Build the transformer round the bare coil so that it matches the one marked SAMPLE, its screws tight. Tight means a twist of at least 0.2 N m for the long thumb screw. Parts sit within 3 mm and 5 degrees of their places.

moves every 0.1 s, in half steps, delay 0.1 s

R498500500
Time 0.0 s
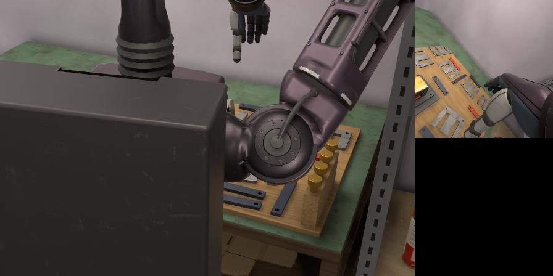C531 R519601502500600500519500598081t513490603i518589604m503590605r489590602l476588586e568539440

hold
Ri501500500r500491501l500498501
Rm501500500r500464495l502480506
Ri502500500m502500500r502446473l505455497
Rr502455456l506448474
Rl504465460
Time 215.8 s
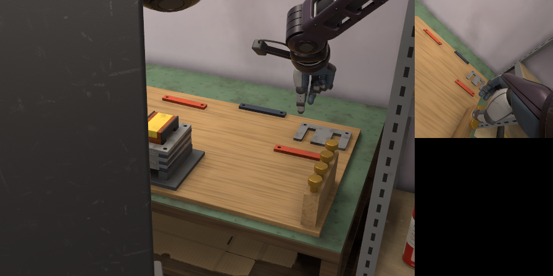C531 R549622489500600500537500593028t513519605i520559606m505560605r492534555l482533550e566530427

R498506502e500506500
R498522502e500522500
R498538500e500538500
R498546500e500546500
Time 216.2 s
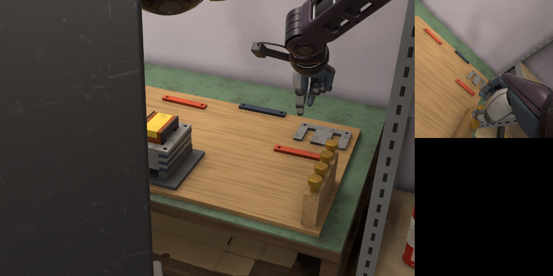C531 R549624489500600500537500593028t513519605i520559606m505560605r492534555l482533550e566533427

R498548502e502548502
R498542502e500542502
R498532500e498532496
hold
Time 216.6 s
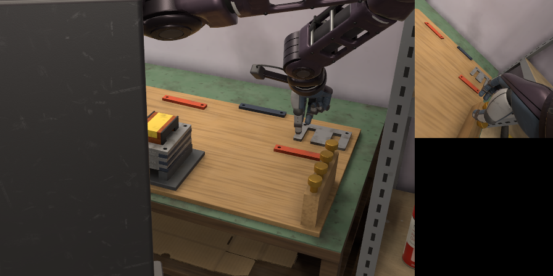C531 R549635489500600500537500593028t513519605i520559606m505560605r492534555l482533550e566544427

hold
hold
hold
hold
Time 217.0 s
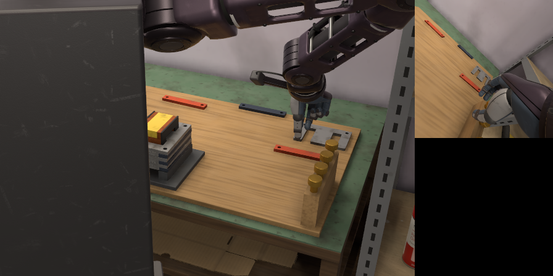C531 R549636489500600500537500593028t513519605i520559606m505560605r492534555l482533550e566544427

R497504518494500502500
R496510532488500505500
R495512544484500507500
R495512548484500505500
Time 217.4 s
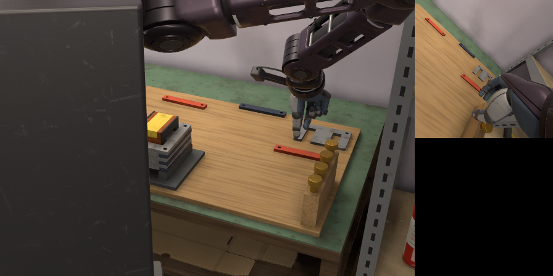C531 R549638493497600494537506593028t513519605i520560606m505560605r492534555l482533550e566545431

R495512550484500505500
R495516556482500507500
R495524584475500509500
R491534614469500512500
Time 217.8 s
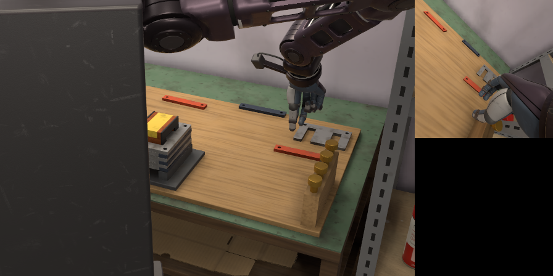C531 R548642507492597478537523590028t513519605i520560606m505560605r492534555l482533550e567554446

R486538631473500512500
R485536629484500507500
R485536625498500500500e450594597
R487536623510500495500e445570585
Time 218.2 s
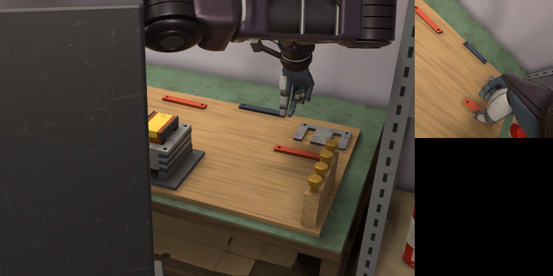C531 R545650534485592465534538586028t513519605i520560606m505560605r492534555l482533550e560577467

R487534623525500487500
R487534621535500484500
R490530608537500482500
R491526592537500482500
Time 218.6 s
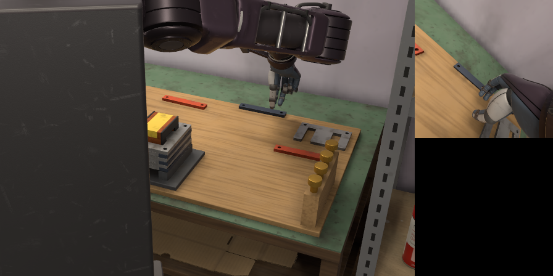C531 R543657559493598483537518591028t513519605i520560606m505560605r492534555l482533550e548589481

R492518568531500486500
R496510542523500489500
R499504520
R500500506506500496500
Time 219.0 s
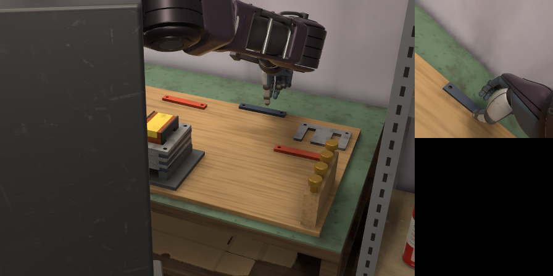C531 R542661570499600498538502593028t513519605i520560606m505560605r492534555l482533550e542593486

hold
hold
hold
hold
hold
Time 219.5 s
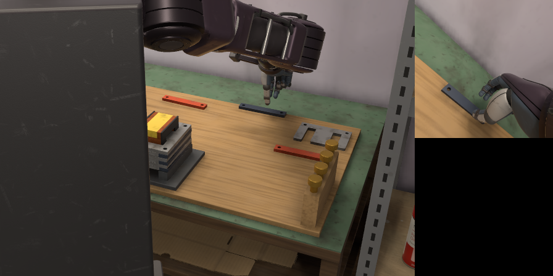C531 R542661571500600500538500593028t513519605i520560606m505560605r492534555l482533550e542593486

R500498498
R500496498
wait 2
R498498498
hold
R498504496
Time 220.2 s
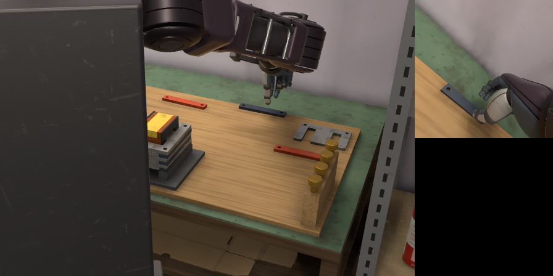C531 R542660571500600500538500593028t513519605i520560606m505560605r492534555l482533550e542593486

R498514496500500498500
R496526496500500496500
R496534496500500496500
R498532496
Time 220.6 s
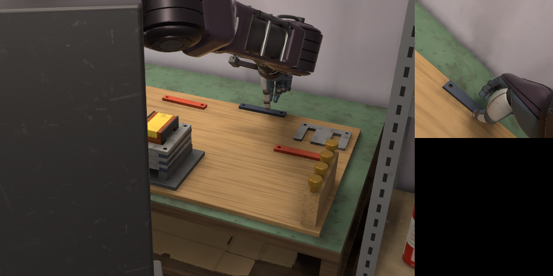C531 R542666570502600500538500593028t513519605i520560606m505560605r492534555l482533550e540596486

R498522496
R500510498
R498502498
hold
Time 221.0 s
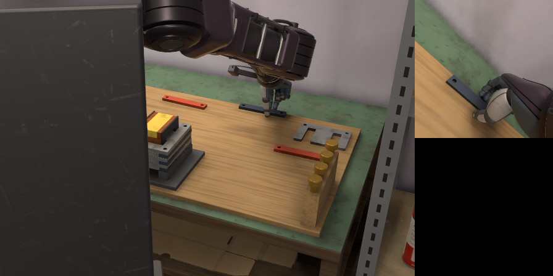C531 R542669570502600500537499593028t513519605i520560606m505560605r492534555l482533550e538597486

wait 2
Rt500506500i500494500m500495500
hold
Rt500507500i500493500m500495500
R498502500t500508500i500497500m500495500
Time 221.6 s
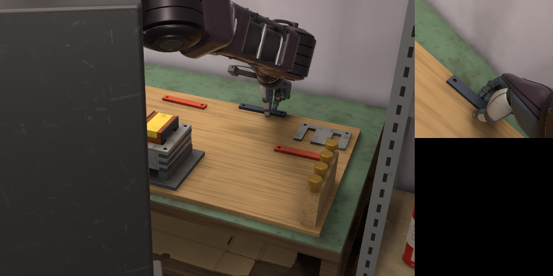C531 R542669570502600500538500593021t513522605i520555606m505556605r492534555l482533550e538597486

Rt500507499i500499499m500495500
Rt500509499m500495500
Rt501508498i500496499m500498499
R500502500t501509498i500495500r500500499l500500498
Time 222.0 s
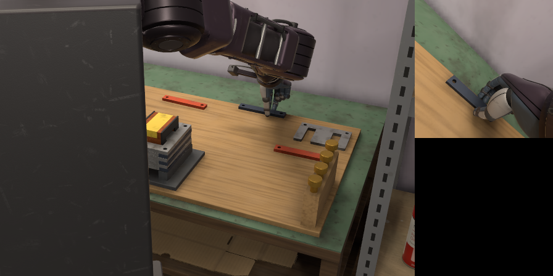C531 R542668570502600500538500593017t512523606i520554605m505553606r492534555l482533550e538597486

R500502500502500498500r500500498
Rm500498499
Ri499497499r500500498l501500498
hold
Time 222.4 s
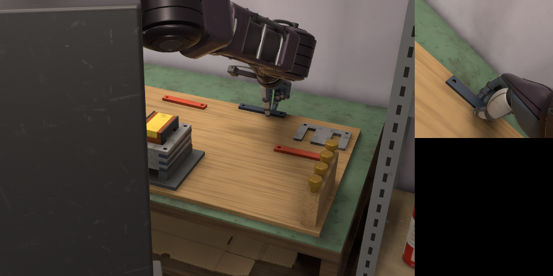C531 R542668570502600500538499593017t512523606i520552606m505553605r492534553l482533548e538597486

hold
R498510500t501514496i499495498m500496498
R500518500t502522493i499491497m500492497r499501499l500501499
Rt503527490i498488496m499490496r500500498l500500498
R500518500t503527490m499490496
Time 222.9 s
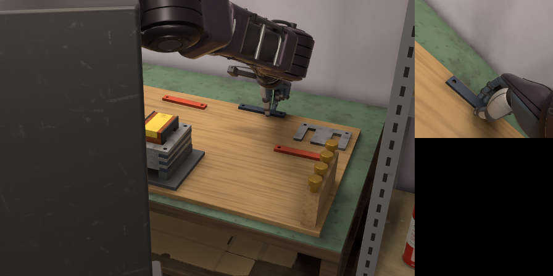C531 R542669569502600501538499593015t512525605i520552605m505552605r492534551l482534546e537598487

Ri498488496m499490495r500500498l500500498
Rr500500498
Rl500501498
R502510502
R502502502r500501499
R500496502
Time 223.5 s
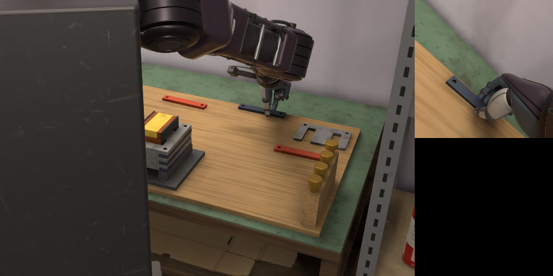C531 R542669569502600500538499593015t512524605i519551606m505551605r492534549l482534544e538598486

R500490500
R498484500
R496480498500498500500r499501499l500501499
R490474491494492504500
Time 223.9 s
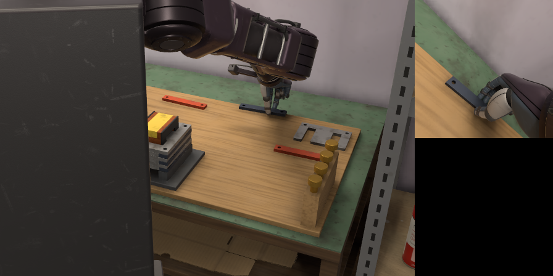C531 R542667570503600500537499593014t512525605i519552606m505552605r492535548l482534543e540596486

R485466485486482507500
R473464478477470509500
R462466470469458510500
R450470463465448508500
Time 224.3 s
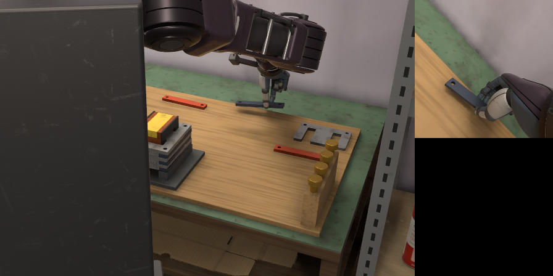C531 R539662567499600491526509596014t512525605i520552606m505552605r491535547l482535543e542593485

R442472457464440504500
R435472450470432500500e501478510
R431470446478428499500
R433468442492430500500
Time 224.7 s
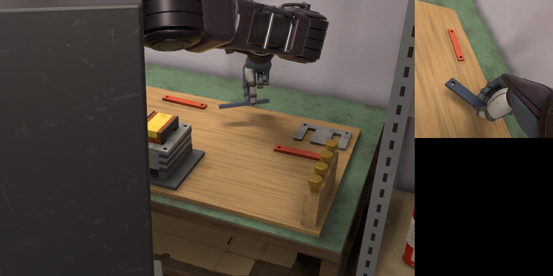C531 R526655557508594467478534592014t512525605i520552606m505552605r491536547l482535543e544587487

R433468440502428502500
R435466440513430511500
R437468440519432519500
R443470443523436525500
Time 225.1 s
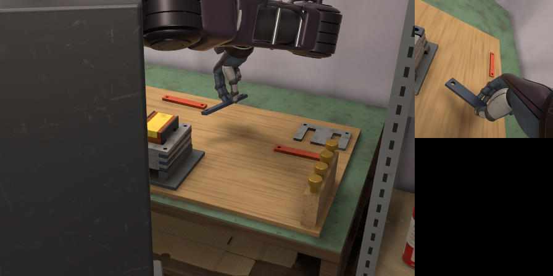C531 R513649545520596479435529570014t512525605i520552606m505552605r491536547l482535543e551584480

R449474447520444531500
R458484456516456529500
R466492464513468523500
R475498475507480514500
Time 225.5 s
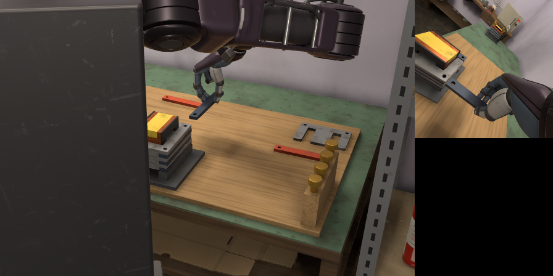C531 R504645536507600497411508546014t512525605i520552606m505552605r491536547l482535543e555583474

R485502483502490508500
hold
R496500496
hold
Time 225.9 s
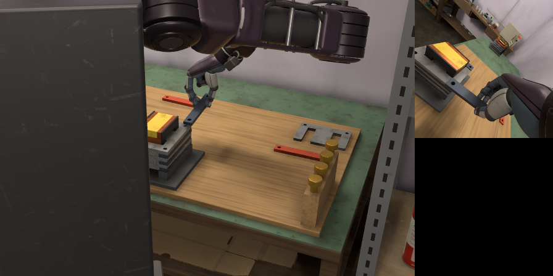C531 R501645533500600500407500537014t512525605i520552606m505552605r491536547l482535543e556583472

hold
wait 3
R489506485492502504500
R480514469483502509500
R475510452
